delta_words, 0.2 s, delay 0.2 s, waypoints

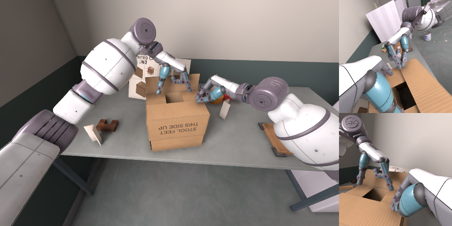R 134 366 491, -61 77 18, -15 -33 93, 0, tips 22 52 152, 25 67 156, 8 54 84. L 22 345 526, 2 99 -14, -99 0 -15, 85, tips 21 14 152, 22 -129 153, 9 -54 93. Base. Head -7 43. Camera 1414, 0 68 73, 100 0 0

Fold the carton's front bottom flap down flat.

R left 1 down 2 away 1 tipaway 0t501512495i503484494m500500500 L left 14 up 6 near 25 tipaway 13 ccw 1 tipleft 1 close 16t500487502i500507502m500500499 B499500500
